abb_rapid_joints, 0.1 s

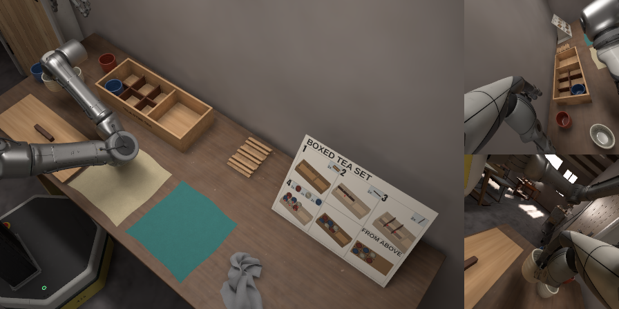R joints 56 24 -39 129 85 -79 -6, 422 98 170, -5 20 -98, -26 94 21, 1, tips 17 41 134, 25 59 135, 7 57 135, -11 46 60. L joints 72 74 -42 118 98 -73 13, 599 221 304, 0 0 -100, -64 77 0, 104, tips 9 10 133, 25 -112 135, 6 -113 135, -11 -113 131. Torso joints 635. Base. Camera 181 -1182 1300, 36 43 -83, 75 -66 -2
T_ROB_R: MoveAbsJ [56.0,24.5,-38.9,128.6,84.5,-79.0,-5.6], vmax, fine, tool0;
T_ROB_R: g_MoveTo 1.2;
T_ROB_R: Set_thumb [16.9,40.7,134.0];
T_ROB_R: Set_index [25.4,58.7,135.4];
T_ROB_R: Set_middle [6.6,57.3,135.0];
T_ROB_R: Set_ring [-10.7,46.3,60.0];
T_ROB_L: MoveAbsJ [72.4,74.1,-41.5,117.7,98.4,-72.5,12.8], vmax, fine, tool0;
T_ROB_L: g_MoveTo 103.7;
T_ROB_L: Set_thumb [8.8,10.0,133.1];
T_ROB_L: Set_index [24.9,-112.4,134.9];
T_ROB_L: Set_middle [6.5,-112.6,135.3];
T_ROB_L: Set_ring [-11.3,-113.2,131.3];
Set_torso [635.0];
Set_base [0.0,0.0,0.0];

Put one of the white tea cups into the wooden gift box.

T_ROB_R: MoveAbsJ [56.7,25.6,-36.6,127.5,87.4,-79.9,-7.0], vmax, fine, tool0;
T_ROB_R: g_MoveTo 0.4;
T_ROB_R: Set_thumb [18.8,59.7,126.2];
T_ROB_R: Set_index [23.2,48.2,131.3];
T_ROB_R: Set_middle [6.3,48.1,130.1];
T_ROB_R: Set_ring [-10.6,46.4,59.9];
T_ROB_L: MoveAbsJ [72.3,74.1,-41.6,117.8,98.3,-72.4,12.8], vmax, fine, tool0;
Set_base [-0.1,-0.1,0.0];
